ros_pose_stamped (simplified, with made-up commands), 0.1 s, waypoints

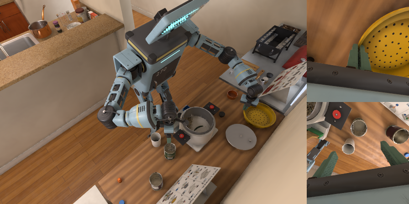R 440 -320 310, 0 0 -100, 71 -71 0, 100. L 601 331 56, 0 0 -100, 94 34 0, 3. Base. Camera 782 -664 1209, -49 37 -79, 67 74 -7
right_pose: {position: {x: 0.4400, y: -0.3197, z: 0.3102}, orientation: {x: -0.924, y: -0.383, z: -0.001, w: 0.000}}
right_gripper: {position: 0.1000}
left_pose: {position: {x: 0.6012, y: 0.3305, z: 0.0560}, orientation: {x: 0.573, y: 0.820, z: 0.002, w: 0.001}}
left_gripper: {position: 0.0029}
base: {forward: 0.0000, left: 0.0000, turn_left: 0.000}

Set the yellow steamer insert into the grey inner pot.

right_pose: {position: {x: 0.4403, y: -0.3200, z: 0.3098}, orientation: {x: -0.925, y: -0.380, z: -0.001, w: 0.001}}
left_pose: {position: {x: 0.5980, y: 0.3235, z: 0.0974}, orientation: {x: 0.572, y: 0.820, z: 0.004, w: 0.001}}
left_gripper: {position: 0.0000}
base: {forward: -0.0001, left: -0.0002, turn_left: 0.000}
